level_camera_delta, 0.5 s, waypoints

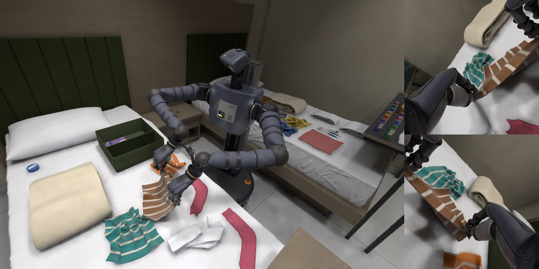R -157 712 714, -11 99 6, -78 -5 -62, 0, tips 15 42 124, 22 53 126, 5 54 124, -13 47 122, -28 49 110. L -61 710 534, 0 99 -13, 94 4 33, 0, tips 17 -39 125, 22 -53 126, 5 -49 126, -13 -47 122, -28 -49 110. Base. Camera 1437, 4 56 83, 100 -7 0

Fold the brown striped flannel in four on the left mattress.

R470455486497489504500t506541476i496474487m499491495l500500500 L490458494498491505500t504456475i495528486m500512493r500500500l500500500 B500500500
